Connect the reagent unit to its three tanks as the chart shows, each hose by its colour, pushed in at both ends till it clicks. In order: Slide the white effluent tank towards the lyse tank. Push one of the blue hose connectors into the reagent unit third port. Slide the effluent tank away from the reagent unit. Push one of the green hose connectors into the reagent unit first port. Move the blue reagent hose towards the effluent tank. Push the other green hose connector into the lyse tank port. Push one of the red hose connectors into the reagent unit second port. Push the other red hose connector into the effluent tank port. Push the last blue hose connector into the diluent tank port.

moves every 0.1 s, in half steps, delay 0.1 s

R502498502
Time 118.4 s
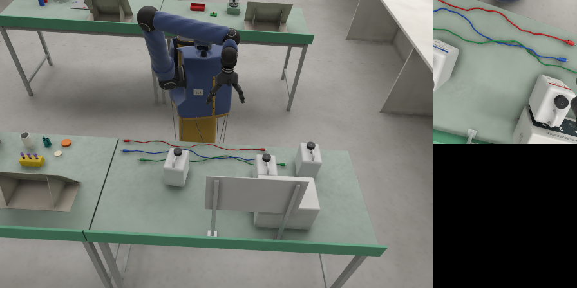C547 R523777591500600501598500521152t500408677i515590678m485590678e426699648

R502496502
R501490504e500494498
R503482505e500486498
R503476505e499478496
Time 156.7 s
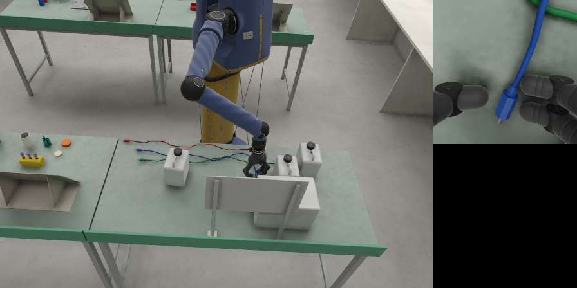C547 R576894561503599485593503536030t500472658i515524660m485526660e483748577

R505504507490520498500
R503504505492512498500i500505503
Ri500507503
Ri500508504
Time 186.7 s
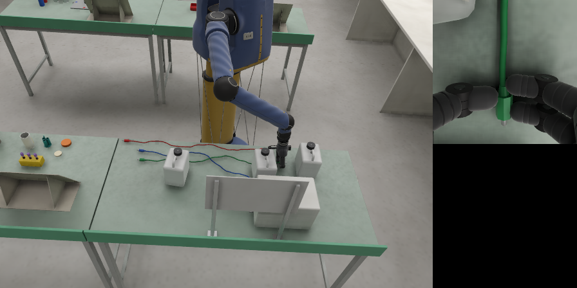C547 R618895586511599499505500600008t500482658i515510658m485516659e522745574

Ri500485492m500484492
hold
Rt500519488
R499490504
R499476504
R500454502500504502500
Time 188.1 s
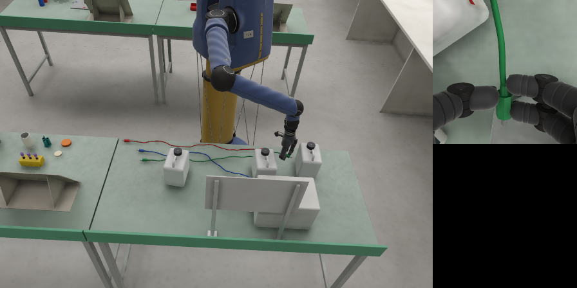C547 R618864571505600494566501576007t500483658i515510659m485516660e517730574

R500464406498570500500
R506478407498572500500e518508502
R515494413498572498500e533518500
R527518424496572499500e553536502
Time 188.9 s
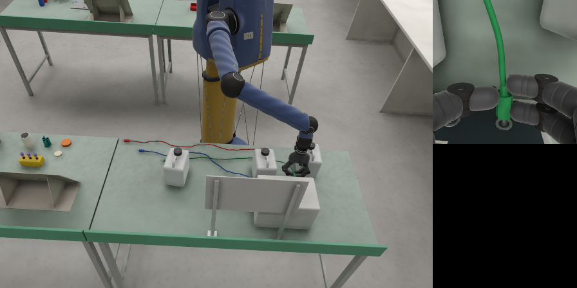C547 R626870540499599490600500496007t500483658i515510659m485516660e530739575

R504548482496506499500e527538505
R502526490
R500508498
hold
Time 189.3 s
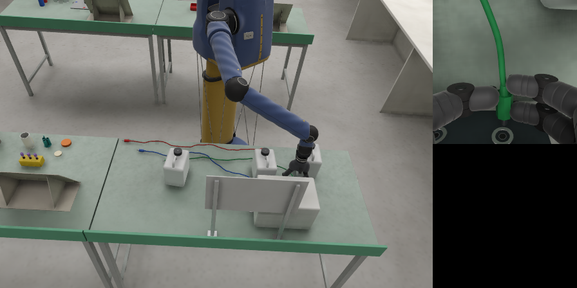C547 R627879536499599488600500491007t500483658i515510659m485516660e535746576

hold
R499496496500500500500
R496494489
R496494487
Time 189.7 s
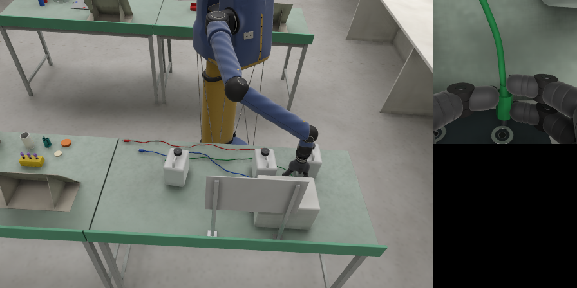C547 R627879535499599488600500491007t500483658i515510659m485516660e535746576

R500496490
R501496494
R500496498500500500500
R500496500
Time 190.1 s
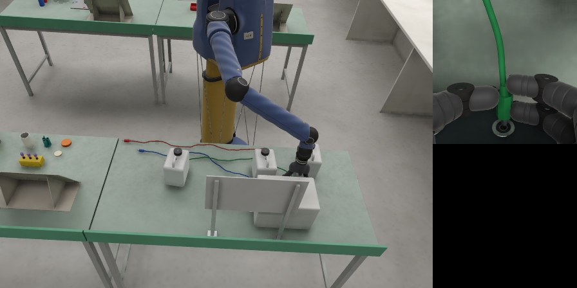C547 R627879533499599488600500491007t500483658i515510659m485516660e536746576

hold
hold
hold
R500496502
R498494500502500500500
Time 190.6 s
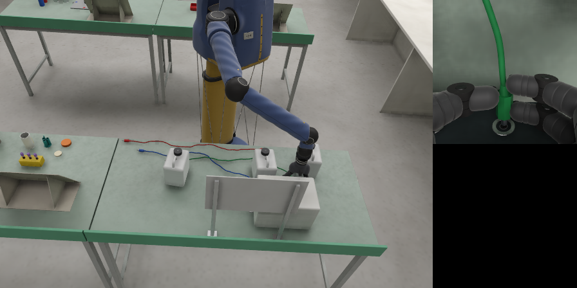C547 R627879532499599488600500491007t500483658i515510659m485516660e536746576

R499494496
R499496494
R500498492500496500500
R498496489500490500500
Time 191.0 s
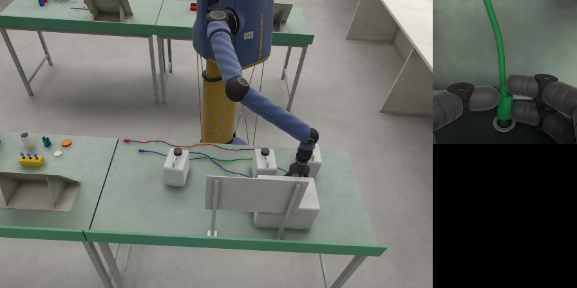C547 R626879531499599490600500492007t500483658i515510659m485516659e536746576

R496496487498488500500
R497496483498488500500
R497496483
R498496479500498500500
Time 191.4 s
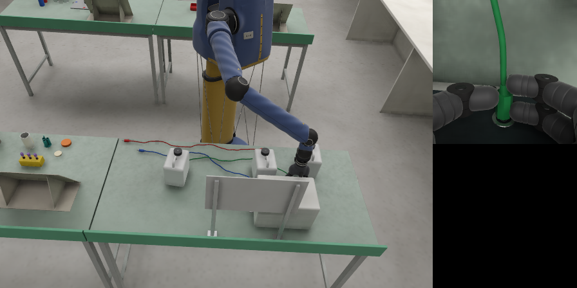C547 R626879529500599489600500500007t500483658i515510659m485515659e536745576

R498496477
hold
R498498487
R498496489
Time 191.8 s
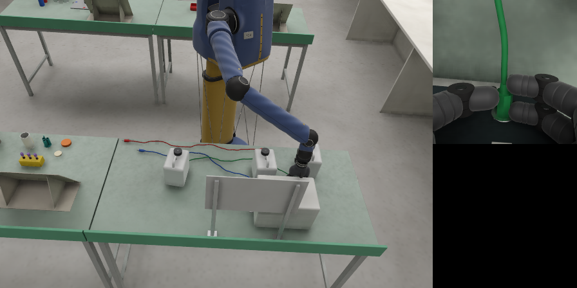C547 R626879528500599489600500500007t500483658i515511659m485515659e536746576

R497496493
R498496500
hold
hold
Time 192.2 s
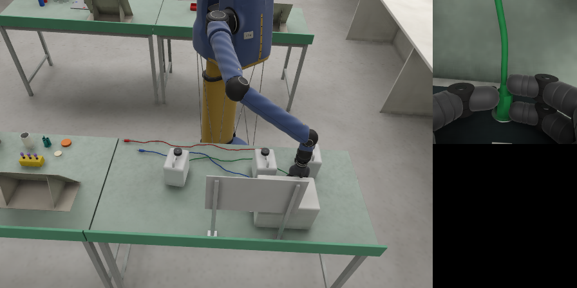C547 R626879528500599489600500500007t500483658i515511659m485515659e536746576

R498496500t500519489i500484491m500484492
R498498502t500513492i500490494m500490494
Rt500502498i500502498m500500498
R497498504t500494501i500511500m500507500
Rt500492502i500512501m500508501
R499496506t500492502i500510501m500507501
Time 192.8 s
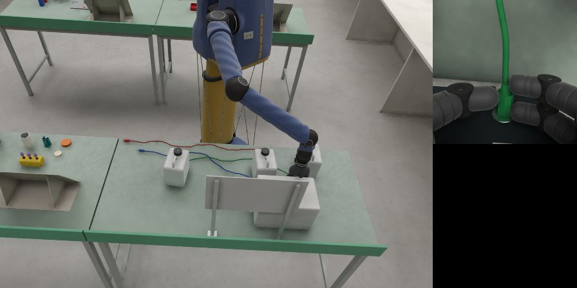C547 R626879528500599489600500500011t500482657i515515659m485517659e536745576

R500486508t500497500i500504501m500503501
R500474510
R499458514i500499500
R496444518500502500500m500499500e493472496
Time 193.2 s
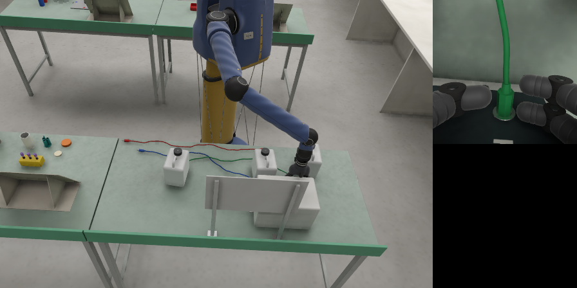C547 R626877529500599489600500500025t500475659i515523660m485523660e535744576

R487422526502506500500
R473406533502512498500
R455402540504520499500e434454493
R438406543504528499500e427456496
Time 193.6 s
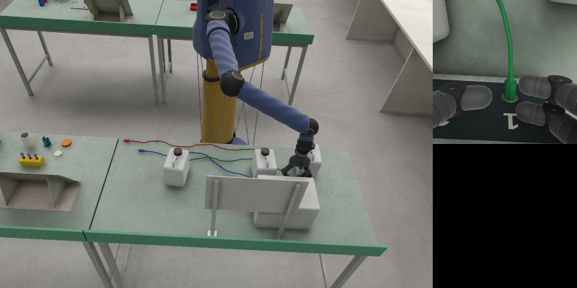C547 R622859534501599489600499494024t500476658i515523660m485523660e523733574

R426414546506532499500e414462499
R417426549507534497500e410468502
R408442551507536497500e405460508
R402448550506536499500e404454511
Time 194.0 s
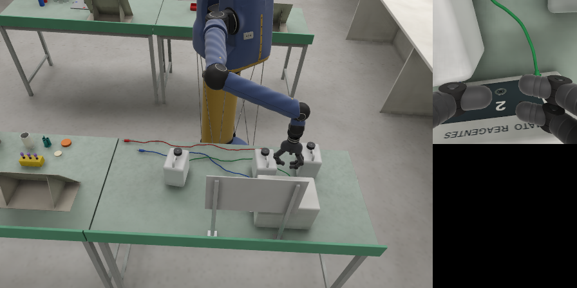C547 R606843543501600492596497471024t500476658i515523660m485522660e502723575

R396470553506534499500e407456516
R392484552506534499500e402472519
R388496551506534499500e396498522
R386506549504532501500e389520525
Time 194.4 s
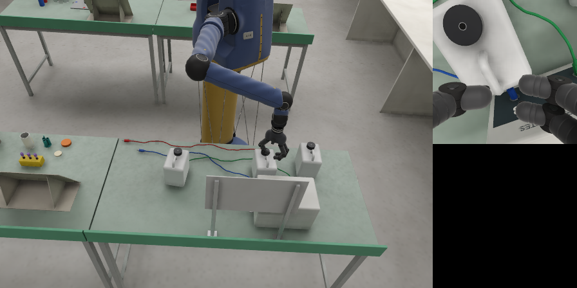C547 R587838552501600494587496451024t500476658i515523660m485522660e486717577

R389514547504530501500e395526528
R389520547504530501500e398524533
R391524548504530499500e392524540
R393524544504528499500
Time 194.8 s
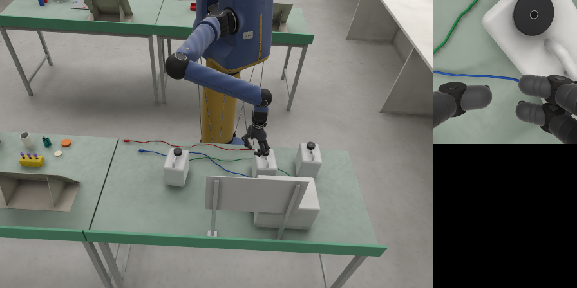C547 R563841561500600496574497433024t500476658i515523660m485522660e463721583

R400524543504526501500
R406524540502524500500
R406526540502524500500
R398530541502526500500
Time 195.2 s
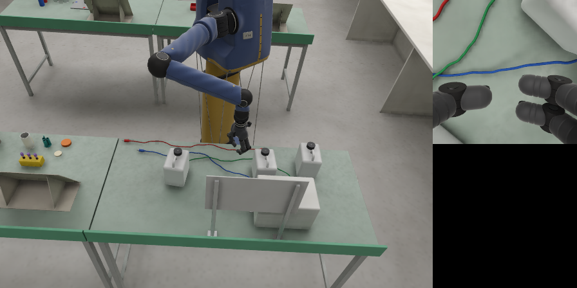C547 R539847570501600497558498418024t500476658i515523660m485522660e437728595

R391534544502528500500
R391534544502528500500
R393536544502528500500
R396538542502526500500
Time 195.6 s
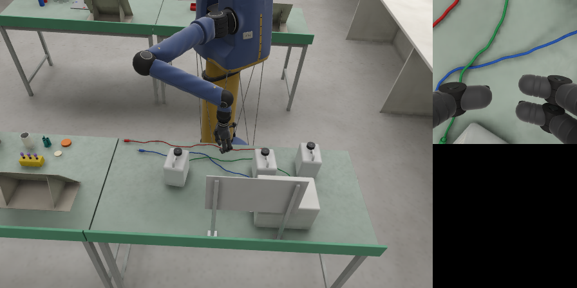C547 R517854579500600499540499409024t500476658i515523660m485522660e417735610

R398544541502526500500
R400550541502526500500
R415556536502522500500
R433560529500516500500
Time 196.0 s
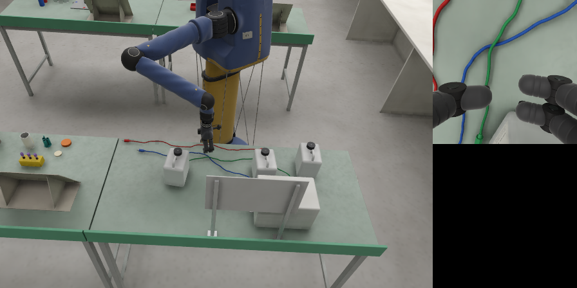C547 R498863585500600500525500403024t500476658i515523660m485522660e405739623

R458556518500510502500
R480546510
R493530505500502500500
hold
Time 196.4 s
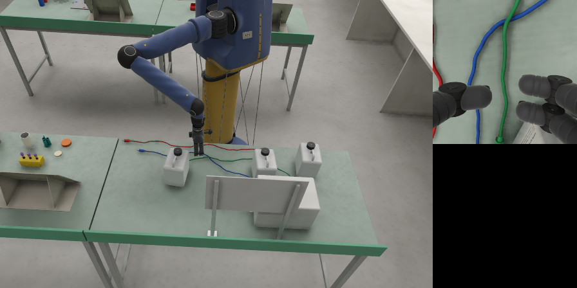C547 R488875589500600501517501401024t500476658i515523660m485522660e401740628

hold
hold
hold
hold
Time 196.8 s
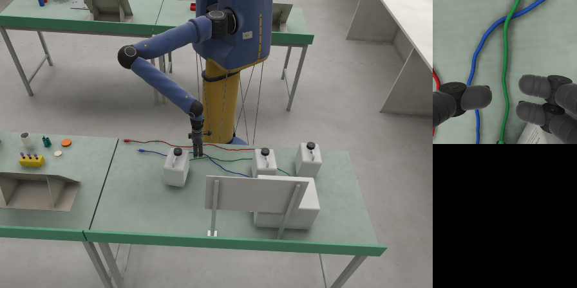C547 R487877589500600501516501401024t500476658i515523660m485522660e400741628

R504498503
hold
R504496503
R502496502
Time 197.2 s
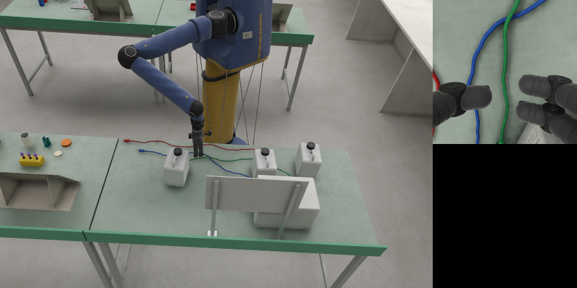C547 R488877589500600501516501401024t500476658i515523660m485522660e401741628

hold
R501500504
R507512505
R513528505
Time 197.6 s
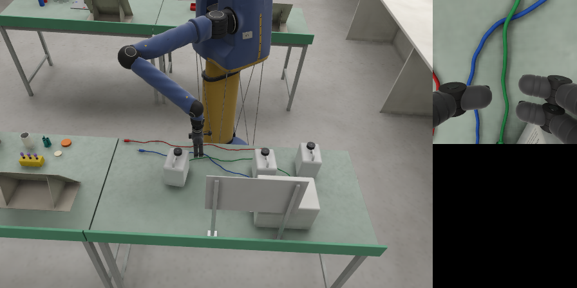C547 R488877590500600501516501401024t500476658i515523660m485522660e401741627

R519548506498498502500
R521560506
R515556505
R507546505
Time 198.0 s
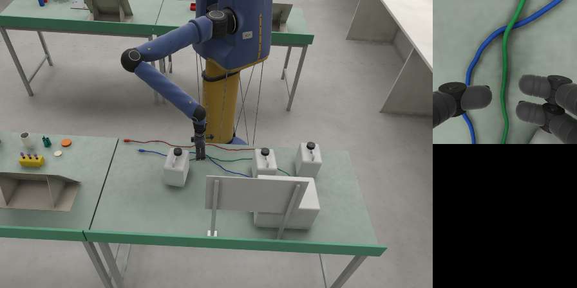C547 R492888590499600500517500401024t500476658i515523660m485522660e408742619

R501532504
R499520504
R499512504
R501506504
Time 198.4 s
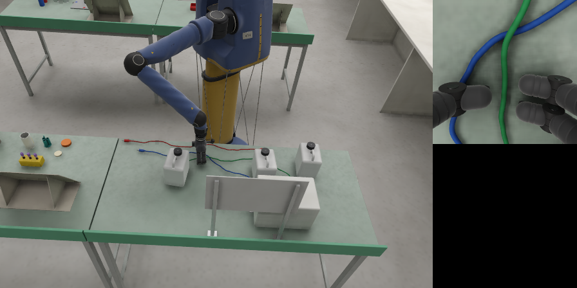C547 R492895590499600500517500401024t500476658i515523660m485522660e410743617

hold
R500504502t500500501
hold
hold
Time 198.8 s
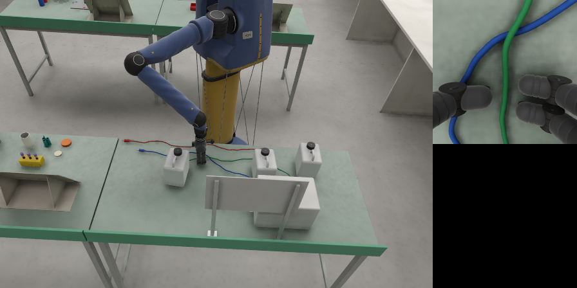C547 R492895590500600500517500401024t500476658i515522659m485522660e410743617

Rt500505501i500496501m500496501
hold
Ri500496500m500495500
Rt500504500i500495500m500495500
Ri500495500m500495500
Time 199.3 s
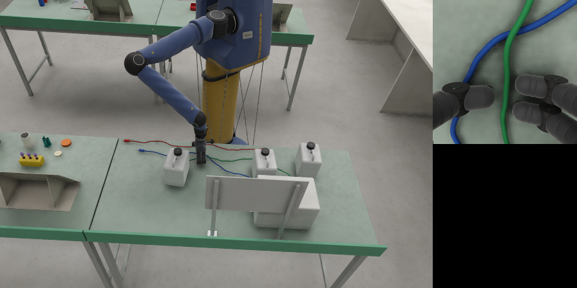C547 R492895590500600500517500401017t500479658i515519660m485518660e410743617

Rm500495500
Rt500504500i500496500m500496500
Ri500496501m500496501
Rt500504501i500496501m500496501
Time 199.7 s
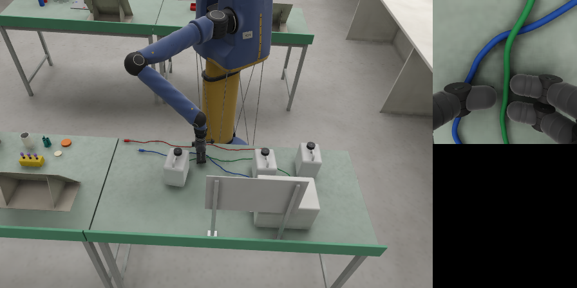C547 R492895590500600500517500401009t500481658i515513659m485512659e410743617

Rt500504501i500496501m500496501
Rt500504500i500495500m500495500
Rt500505500i500495500m500495500
Rt500499500i500495500m500495500
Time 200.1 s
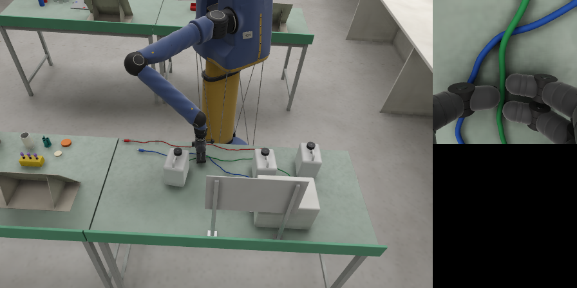C547 R492895590500600500517500401003t500484659i515509660m485508660e410743617

Ri500495500m500495500
Rt500501500i500499500m500499500
Rt500507498i500497498m500497498
Rt500512495i500494496m500494496
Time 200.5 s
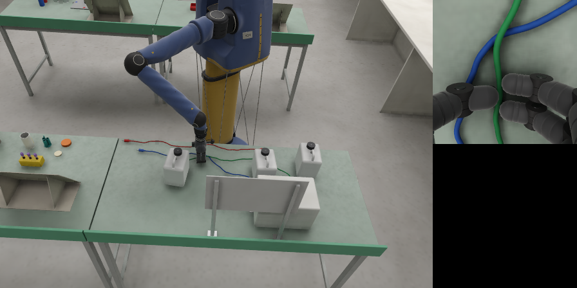C547 R492895590500600500517500401001t500482658i515506660m485506660e410743617

Rt500514493i500491494m500491494
R502504502i500491495m500491495
hold
hold
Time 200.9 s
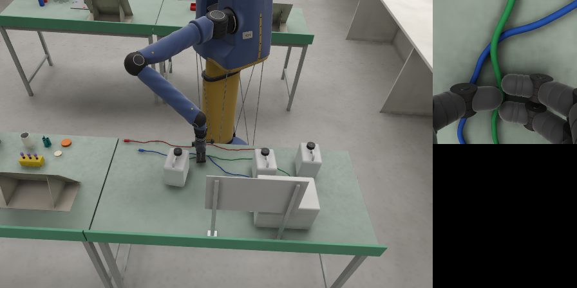C547 R492895590500600500517500401000t500486657i515506659m485505659e410743617

hold
hold
hold
R506492499
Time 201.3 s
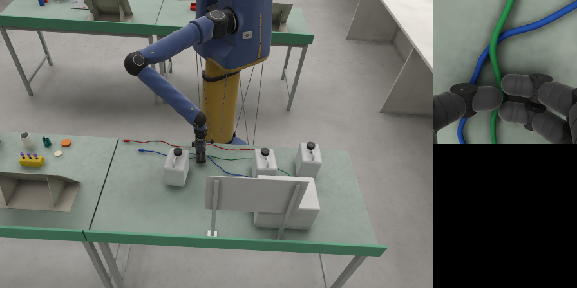C547 R492895590500600500517500401000t500486657i515506659m485504659e410743617

R515482499
R525468497m500492496
R534458494t500511494
R551454490
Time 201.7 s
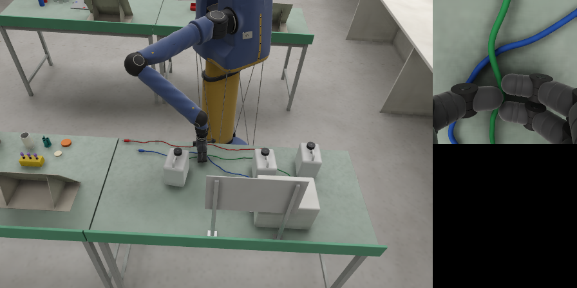C547 R494892590500600500517500401000t500487657i515506659m485505659e411743617

R562460486i500491495
R571472480t500511494m500491495
R576484478
R580496477
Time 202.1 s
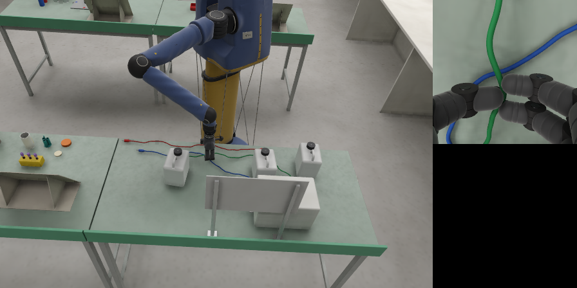C547 R506885586500600499517499401000t500487658i515506659m485504659e417743610

R578504479
R575512480
R573518482
R575522482
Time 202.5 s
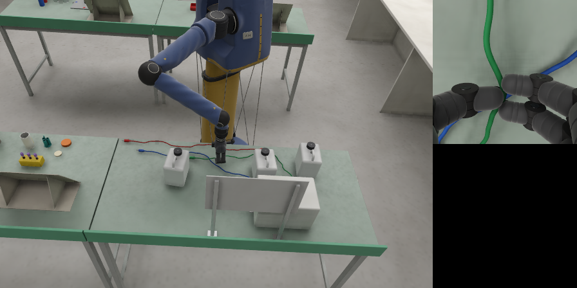C547 R524887581499600500517500401000t500487658i515506659m485504659e436746596

R573526482
R564526484e562516465
R553522488e550512473
R538516491e538510481
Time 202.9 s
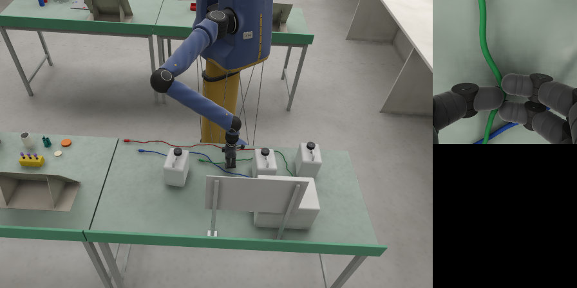C547 R537892577499600500517500401000t500487658i515506659m485504659e447748590

R527510497i500490495
R515504499
hold
Rt500512493
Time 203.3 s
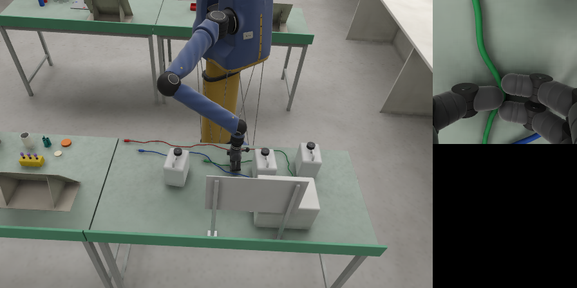C547 R543895576499600500517500401000t500487658i515506660m485504659e454750587

hold
Rt500511493
Rt500505496i500497497m500498498
Rt500494499i500510499m500511500
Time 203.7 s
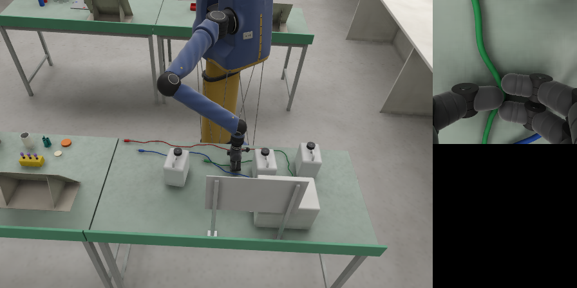C547 R543895576499600500517500401000t500487658i515506660m485504659e454750587

Rt500487502i500519501m500520501
Rt500485502i500519501m500521501
Rt500490501m500513501
Rt500494502i500505500m500505500
